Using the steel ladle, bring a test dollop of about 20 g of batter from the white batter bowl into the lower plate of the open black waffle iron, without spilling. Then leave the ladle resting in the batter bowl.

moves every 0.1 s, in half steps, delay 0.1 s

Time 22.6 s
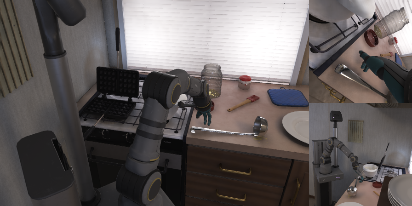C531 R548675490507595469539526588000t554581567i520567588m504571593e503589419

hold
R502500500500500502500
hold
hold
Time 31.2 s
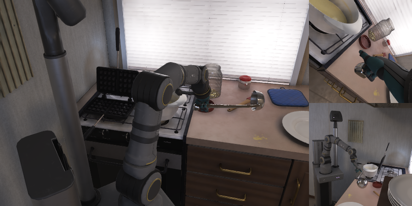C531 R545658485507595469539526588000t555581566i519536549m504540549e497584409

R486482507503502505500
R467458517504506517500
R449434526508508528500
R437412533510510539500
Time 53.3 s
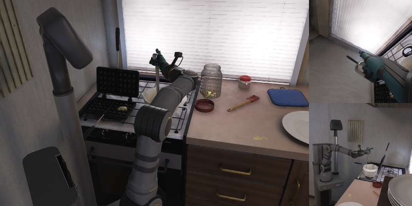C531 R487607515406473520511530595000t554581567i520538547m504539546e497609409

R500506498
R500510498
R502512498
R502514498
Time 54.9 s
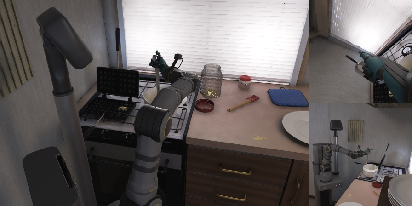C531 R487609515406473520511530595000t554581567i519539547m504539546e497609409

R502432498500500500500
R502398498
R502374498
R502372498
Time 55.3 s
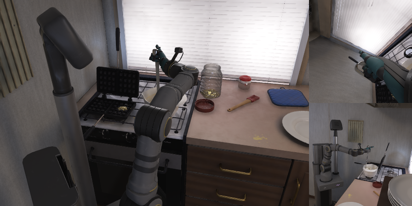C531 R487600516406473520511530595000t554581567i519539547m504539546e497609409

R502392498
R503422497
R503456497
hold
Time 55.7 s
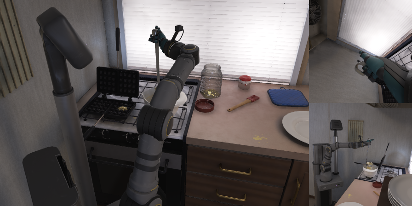C531 R488582516406474520511530595000t554581567i519539547m504539546e498610411

hold
hold
hold
hold
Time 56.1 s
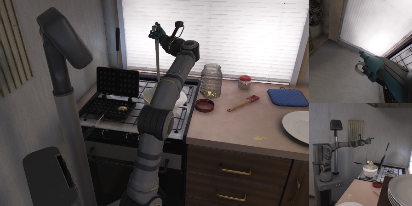C531 R488579515406473520511530595000t554581567i519539547m504539546e498611412

hold
R502498498500500500500
hold
hold
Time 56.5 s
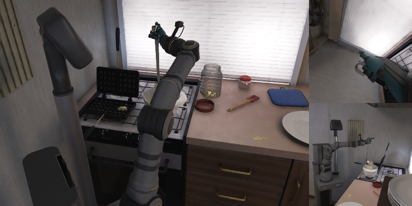C531 R488579515406473520511530595000t554581567i519539547m504539546e498611412

hold
R500498498
hold
hold
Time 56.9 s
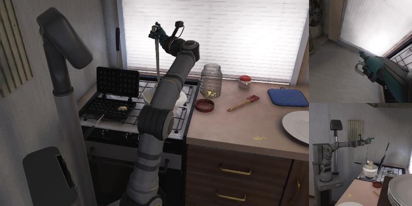C531 R488579515406473520511530595000t554581567i519539547m504539546e498611412

hold
R500498498
R497498497
R480500496502500498500
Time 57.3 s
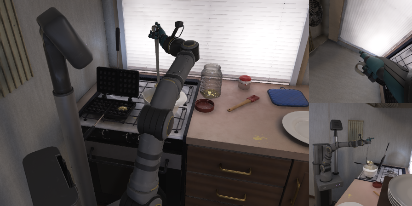C531 R487579515406473520511530595000t554581567i519539547m504539546e498611412

R449502491505498495500
R413506487510494490500
R385510483513492487500
R371512480514492485500
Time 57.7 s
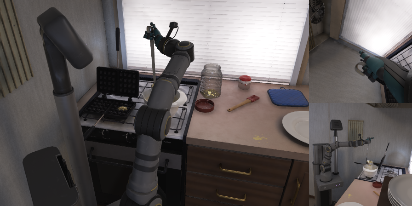C531 R483580515405474519511528595000t554581567i519539547m504539546e496609409

R364514478514492485500
R362516478514492485500
R362516478516492485500
R362518478516492483500
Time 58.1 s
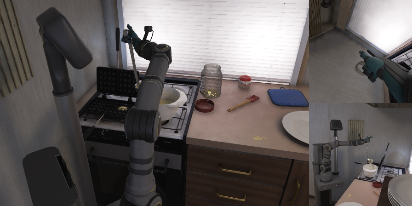C531 R458583511403481512508519598000t554581567i519539547m504539546e490607404

R362520476516492483500
R364524474516492481500
R372530466521490478500
R387538456524486475500
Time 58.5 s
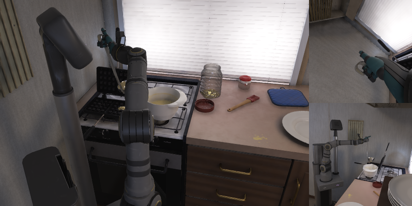C531 R435586508401489506505510599000t554581567i519539547m504539546e486607402

R409550447529484472500
R434558445529484470500
R455564443532482468500
R473566445532482466500
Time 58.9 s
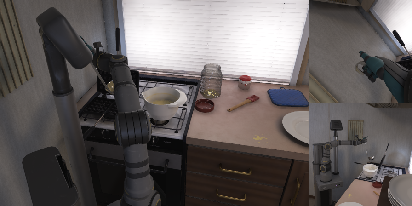C531 R418595500400504497497495600000t553581567i519539547m504539546e484607399

R487570448532482466500
R494572452532482466500
R498574452532482466500
R502576455532480466500
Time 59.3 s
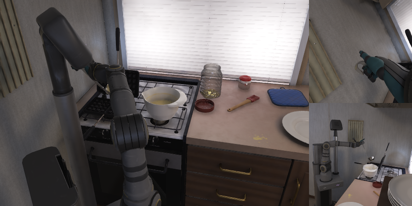C531 R414607492403523490485479597000t553581566i519539548m504539546e482606395

R505578458532480466500
R509580461532480466500
R512580464532482466500i500503498
R516582467532482466500
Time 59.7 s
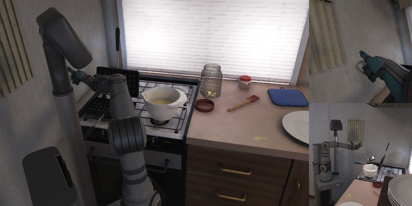C531 R414620485410542486470466589000t553582566i519539548m504539546e481606392

R521582470532482466500
R524582473530482466500
R528580474530482466500
R532580476530480466500
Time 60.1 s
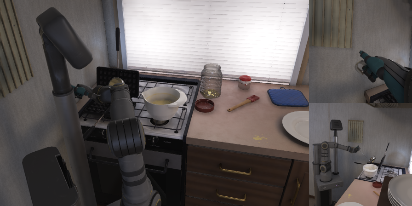C531 R417635479421560487455458579000t553582566i519539547m504539546e480606390

R537578482532480466500
R540578484532480466500
R544576487532482466500
R547574490532482466500
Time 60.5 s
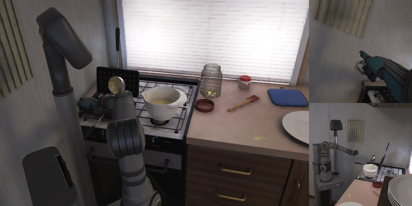C531 R423649476435576491439456566000t553582566i519539548m504539546e480606390

R550570495532482466500
R555566500530482466500
R558564505531482464500
R562560508533482464500
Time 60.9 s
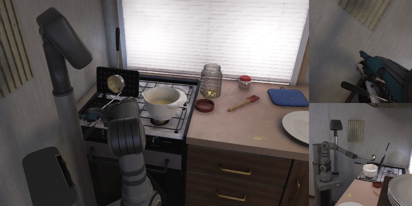C531 R430660475449586498427458553000t553582566i519539548m504539546e481606391

R565556512532482466500
R570552518532482466500
R573546522532484466500
R576542527532484466500
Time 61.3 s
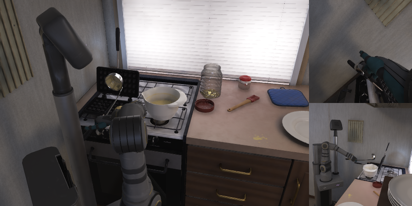C531 R442672478468594511413466537000t553582566i519539547m504539546e482606394

R579538532532484466500
R580532536530484466500
R580526538530484468500
R574520537527486471500
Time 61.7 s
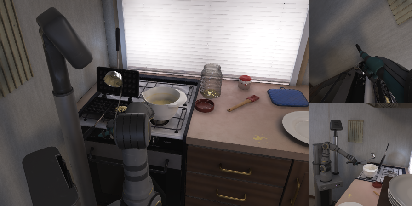C531 R455679483484595525405478523000t553582566i519539547m504539546e484606397

R557512529521488478500
R537506518516492485500
hold
hold
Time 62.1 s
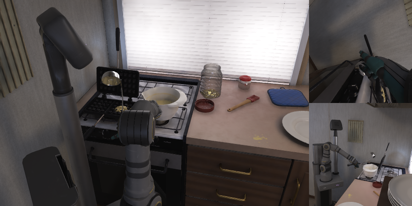C531 R465682489495593536401490514000t553581566i519539547m504539546e487607400

hold
hold
hold
hold
